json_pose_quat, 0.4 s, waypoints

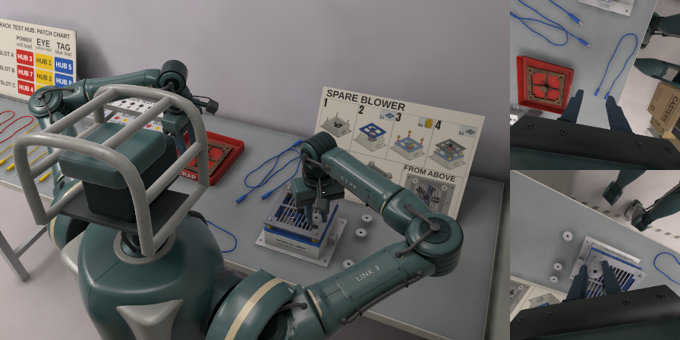R 416 -90 147, 0 1 -100, -76 65 1, 25. L 379 279 223, 1 0 -100, -98 -22 0, 42. Base. Camera -224 -486 968, 56 50 -66, 62 -78 -7
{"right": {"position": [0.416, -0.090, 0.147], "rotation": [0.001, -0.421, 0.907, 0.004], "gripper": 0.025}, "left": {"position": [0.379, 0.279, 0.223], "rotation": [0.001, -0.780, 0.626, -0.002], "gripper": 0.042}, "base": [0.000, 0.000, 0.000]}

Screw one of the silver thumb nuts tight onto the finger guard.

{"right": {"position": [0.415, -0.090, 0.137], "rotation": [0.005, -0.414, 0.910, 0.003], "gripper": 0.015}, "left": {"rotation": [0.001, -0.779, 0.627, -0.006]}}
